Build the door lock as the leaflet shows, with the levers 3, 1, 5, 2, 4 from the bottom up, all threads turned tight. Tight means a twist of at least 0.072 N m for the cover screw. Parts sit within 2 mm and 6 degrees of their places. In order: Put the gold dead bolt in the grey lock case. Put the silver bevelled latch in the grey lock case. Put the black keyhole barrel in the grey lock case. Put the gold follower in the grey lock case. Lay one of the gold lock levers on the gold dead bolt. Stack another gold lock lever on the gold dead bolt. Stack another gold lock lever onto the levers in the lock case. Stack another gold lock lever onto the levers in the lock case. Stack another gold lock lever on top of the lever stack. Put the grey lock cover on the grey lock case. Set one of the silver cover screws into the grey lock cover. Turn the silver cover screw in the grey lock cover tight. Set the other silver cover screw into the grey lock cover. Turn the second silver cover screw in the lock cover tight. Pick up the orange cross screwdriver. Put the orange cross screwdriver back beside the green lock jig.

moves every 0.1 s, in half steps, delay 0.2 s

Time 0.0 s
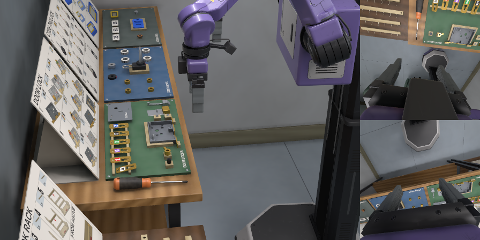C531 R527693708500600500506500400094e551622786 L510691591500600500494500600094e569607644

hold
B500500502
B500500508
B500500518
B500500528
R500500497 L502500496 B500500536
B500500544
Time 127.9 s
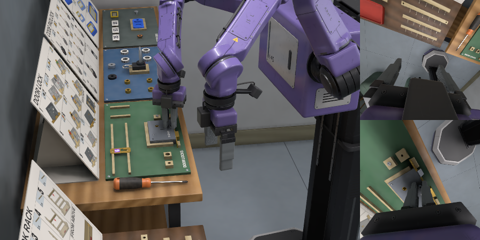C531 R491743647500600500600500491014e499658725 L521691529500600500472500596094e568606593

R500502500500350500500e500536513
R500500500500350500500
R500500500500350500500e501534514
R500500500500350500500
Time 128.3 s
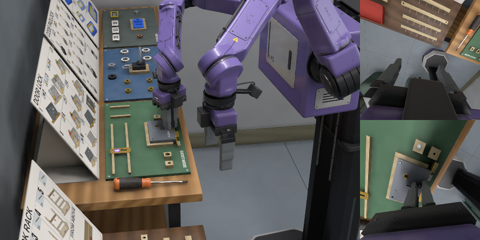C531 R491743647500600500570500572014e499663727 L521691529500600500472500596094e568606593

R500500500500350500500e500532510
R500500500500350500500
R500500500500350500500e503532510
R502500499500350500500
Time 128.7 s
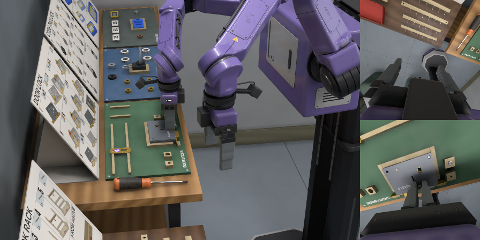C531 R491743647500600500488500599014e499668728 L521691529500600500472500596094e567606593

R500500500500350500500e503530508
R500500500500350500500
R500500500500358500500e504526505
R500500500500400500500
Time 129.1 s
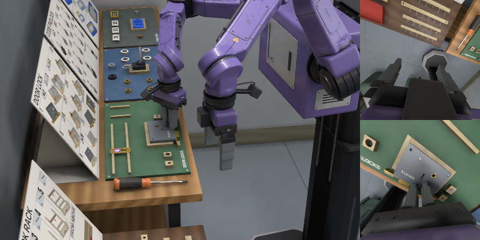C531 R491743647500600500415500553014e500673729 L521691529500600500472500596094e568607593

R500500500500448500500
R500500500500484500500
hold
hold
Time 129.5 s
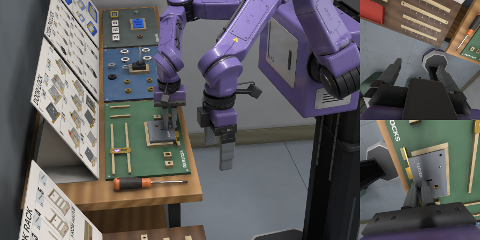C531 R491743647500600500400500490014e500677730 L521691529500600500472500596094e568607593

R500500500500550500486e499492498
R500500500499600498500
R500500500499640498500e498478501
R500500500500648500500
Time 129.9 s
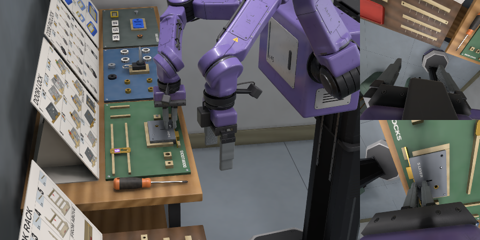C531 R491743647500600500400500493012e500677730 L521691529500600500472500596094e568606593

R500498500500650500500e498476497
R500498500500650500500
R500498500500652500500e498476494
R500498500500650500500
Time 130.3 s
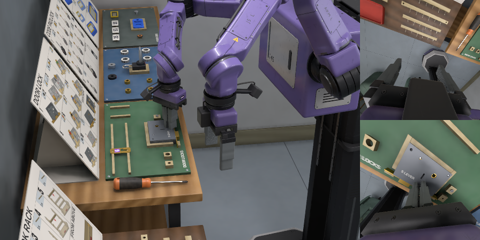C531 R491743647500600499429500570008e500672729 L521691529500600500472500596094e568606593

R498498501500650500500e498474491
R498498501500650500500
R498498501501650502500e498470488
R498498501501650502500
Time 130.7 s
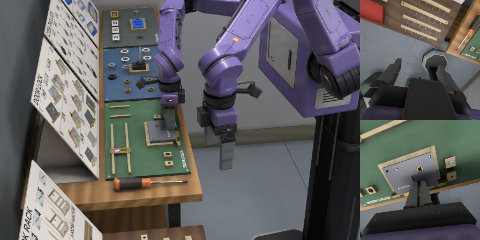C531 R491743647500600499510501599008e499667728 L521691529500600500472500596094e568606593

R498498501500650500500e500470487
R500498503500652500500
R500498503500652500500e501470489
R500498503500650500500
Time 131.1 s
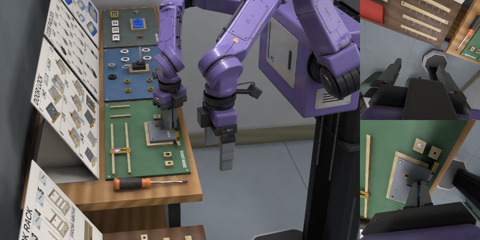C531 R491744647499600500584501555008e499662726 L521691529500600500472500596094e568606593

R500498503500650500500e502468483
R500498503500650500500
R500498503500650500500e503464482
R501498502500650500500
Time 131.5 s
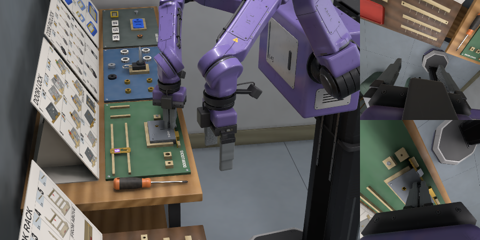C531 R491744647499600500595501469008e499656724 L521691529500600500472500596094e568607593

R501498502500650500500e507462479
R501498502500650500500
R501498502500650500500e510460477
R501498502500650500500
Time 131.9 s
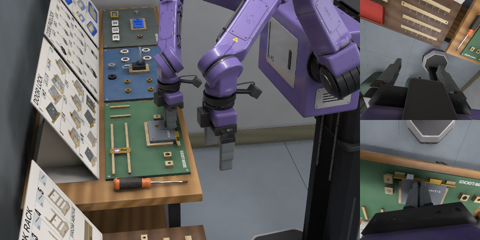C531 R491744647500600500536500407008e500650720 L521691529500600500472500596094e568606593

R501498502500650500500e512458473
R501498502500642500500
R501498502500602500500
hold
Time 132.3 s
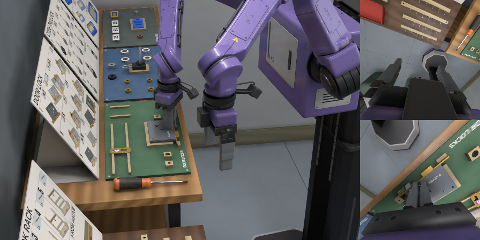C531 R491744647500600500450500414008e502642716 L521691529500600500472500596094e568606593

R501498502500516500500
hold
hold
R501498502500450500510e492522516
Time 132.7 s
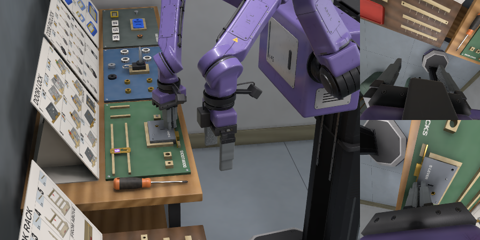C531 R491744647500600500417500444008e504638713 L521691529500600500472500596094e568606593

R501498502500400500506
R500498500500360500500e485548535
R500500500500352500500e486548531
R499500498500350500500
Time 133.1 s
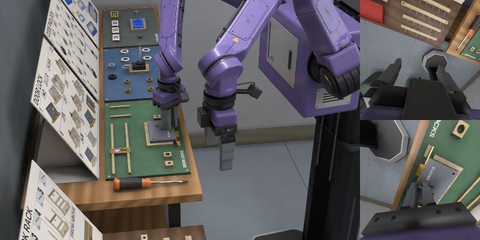C531 R491743647500600500432500427014e503640715 L522691529500600500472500596094e568606593

R500500500501350502500e490544526
R500500500501350502500
R500500500501350502500e492544519
R500500500502350499500
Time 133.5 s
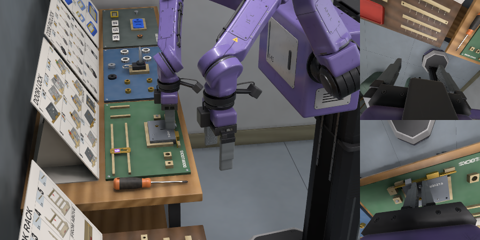C531 R491743647500600500514500401014e501648720 L521691529500600500472500596094e568606593

R500500500502350499500e495542519
R500500500500350500500
R500500500500350500500e498538520
R500500500500350500500
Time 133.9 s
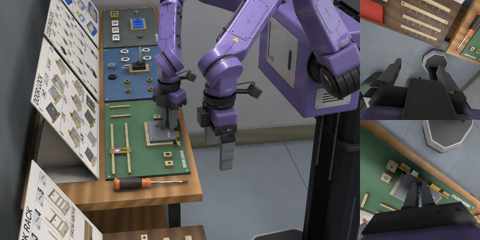C531 R491743647500600500586501448014e500655723 L521691529500600500472500596094e568606593

R500500500500350500500e499536511
R500500500500350500500
R500500500500350500500e500536513
R500500500500350500500
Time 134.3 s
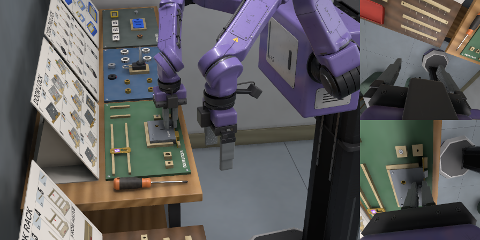C531 R491743647500600500594500534014e499661726 L521691529500600500472500596094e568606593

R501500502500350500500e501536507
R500500500500350500500
R500500500500350500500e501532507
R500500500500350500500
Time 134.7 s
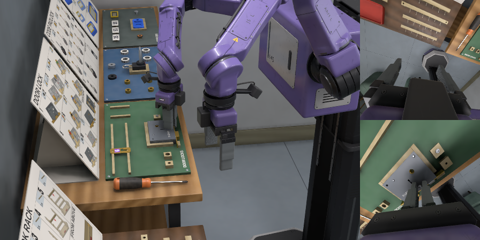C531 R491743647500600500532500595014e499666728 L521691529500600500472500596094e568607593

R500500500500350500500e503532510
R500498500500350500500
R500500500500350500500e503530508
R500500500500350500500
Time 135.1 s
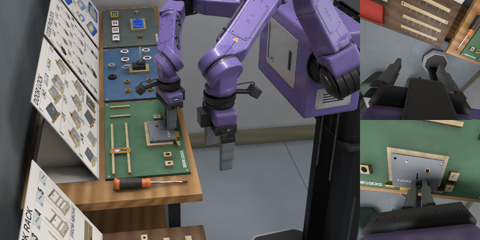C531 R491743647500600500447500585014e500671729 L521691529500600500472500596094e568607593

R500500500500358500500e504530505
R500500500500398500500
hold
R500500500500484500500
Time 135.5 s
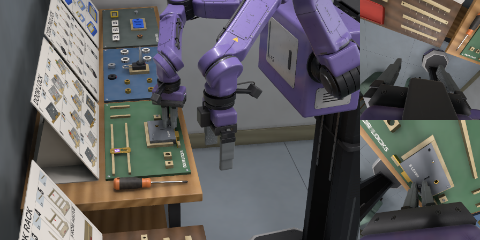C531 R491743647500600500401500513014e500676729 L521691529500600500472500596094e568606593

hold
hold
R500500500500550500486
R500500500500600500500e498482501
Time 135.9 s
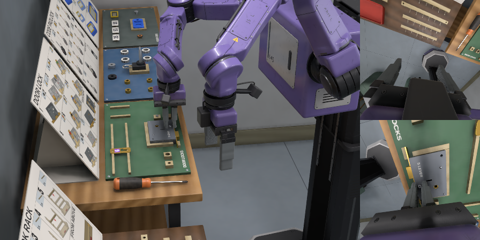C531 R491743647500600500401500489014e500677730 L521691529500600500472500596094e568607593

R500500500498640501500
R500500500498648501500e498476501
R500500500500650500500
R500500500500650500500e498474494
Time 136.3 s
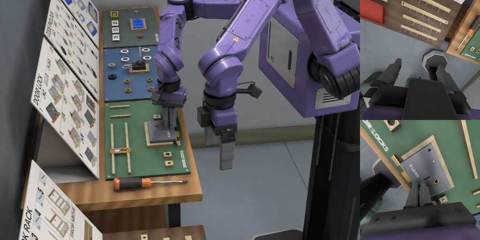C531 R491743647500600500406500533008e500675729 L521691529500600500472500596094e568606593

R500500500500650500500
R500500500500650500500e498476494
R500500500500650500500
R498500501500650500500e498474488
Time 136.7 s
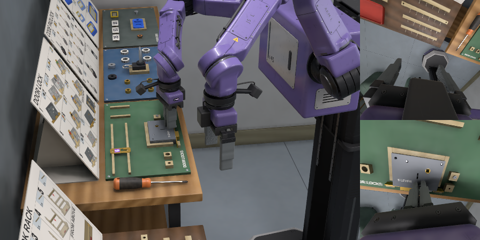C531 R491743647500600499466501594008e500670729 L521690529500600500472500596094e568607593

R498500501500650500500
R498500501500650500500e500472490
R500500503500650500500
R500500503500652500500e500470487
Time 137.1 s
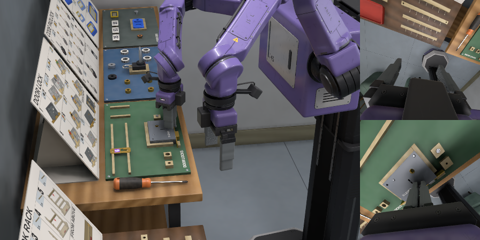C531 R491743647499600499552501585008e499665727 L522691529500600500472500596094e568607593

R500500503500652500500
R500500503502650499500e500472484
R501500502500650500500
R501500502500650500500e502470483
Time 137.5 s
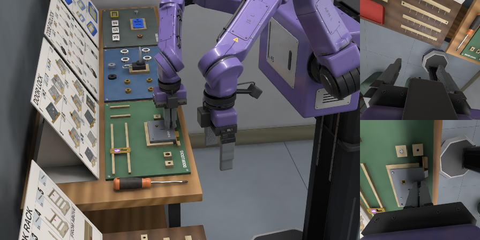C531 R491743647499600500599501513008e499659725 L521691529500600500472500596094e568607593

R501500502500650500500
R501500502500650500500e505464483
R501500502500650500500
R501500502500650500500e508460481
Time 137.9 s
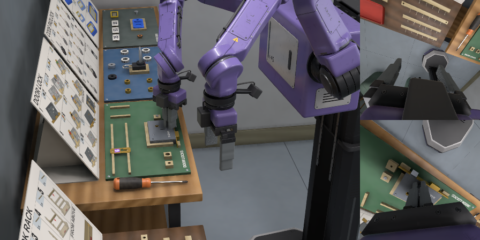C531 R491743647499600500572501431008e500654723 L521691529500600500472500596094e568606593

R501500502500650500500
R501500502500650500500e510460474
R501500502500650500500
R501500502500642500500e513460472
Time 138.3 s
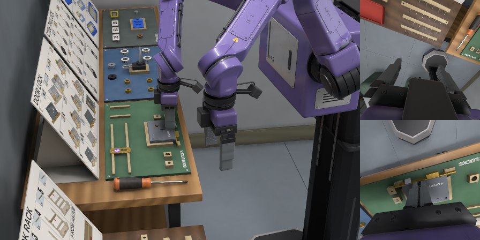C531 R491743647500600500492500400008e501647719 L521691529500600500472500596094e568606593

R501500502500600500500
R501500502500552500500
R501500502500516500500
hold
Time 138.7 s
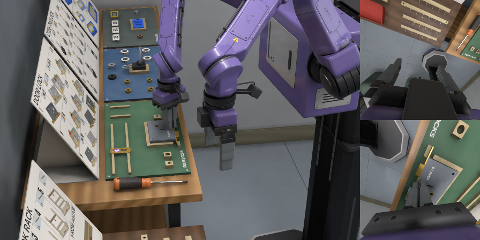C531 R491743647500600500421500439008e503640714 L521691529500600500472500596094e568607593

hold
R501500502500450500510
R501500502501400502506e489532522
R501500502501360502500
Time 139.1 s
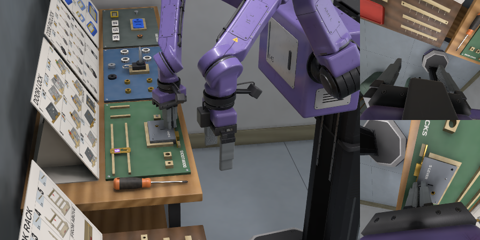C531 R491743647500600500417500444008e503639714 L521691529500600500472500596094e568607593

R498500501501350502500e485550530
R497500500502350499500
R499500498502350499500e488548527
R500500500502350499500
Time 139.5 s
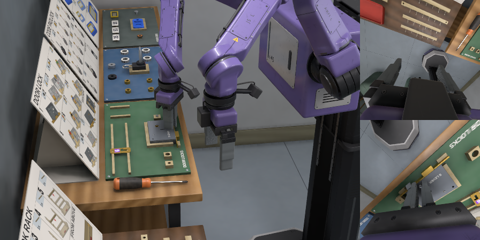C531 R491743647499600500469500405014e502644718 L521691529500600500472500596094e568607593

R502500499500350500500e493544523
R500500500500350500500
R500500500500350500500e495542517
R500500500500350500500
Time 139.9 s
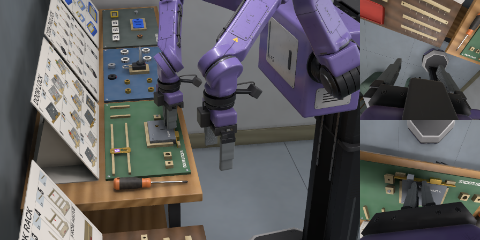C531 R491743647500600500555500417014e500652722 L521691529500600500472500596094e568606593

R500502500500350500500e497540515
R500502500500350500500
R500500500500350500500e498538514
R500500500500350500500
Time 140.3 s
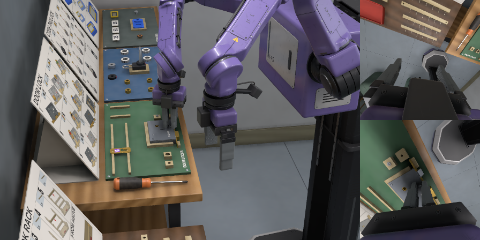C531 R491743647500600500600500490014e499658725 L521691529500600500472500596094e568606593

R500500500500350500500e500534513
R500500500500350500500
R500500500500350500500e501534507
R500500500500350500500
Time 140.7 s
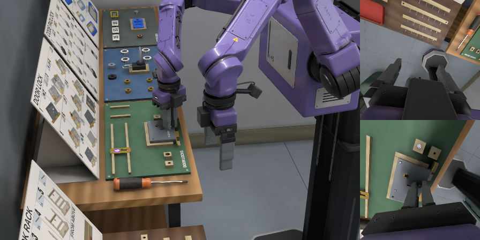C531 R491743647500600500570500571014e499664727 L521691529500600500472500596094e568606593

R501502502500350500500e501532507
R500500500500350500500
R500500500500350500500e503532510
R500500500500350500500
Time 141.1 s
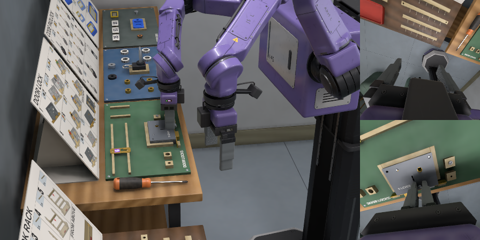C531 R491743647501600500489500599014e499669728 L521691529500600500472500596094e568606593

R500500500500350500500e503530508
R500500500500350500500
R501500502500358500500e504526505
R500500500500398500500
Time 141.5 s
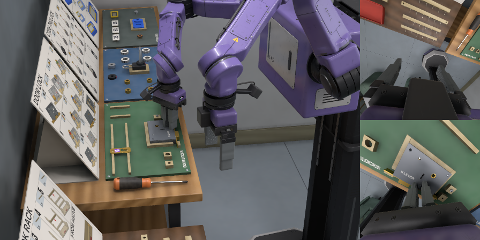C531 R491743647500600500416500554014e500674729 L521691529500600500472500596094e568607593

hold
R500500500500484500500
hold
hold
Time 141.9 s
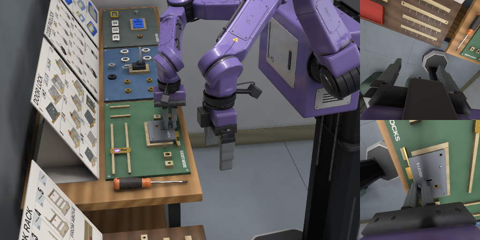C531 R491743647500600500400500490014e500677729 L521691529500600500472500596094e568607593

R500500500500550500486e499492498
R500500500497600500500
R500498500497640500500e499480498
R500498500498648501500
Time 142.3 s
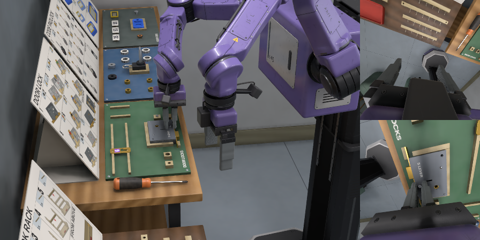C531 R491743647500600500400500494012e500677729 L521691529500600500472500596094e568607593

R500498500500650500500e498476497
R500500500500650500500
R500500500500652500500e498474494
R498500501500650500500
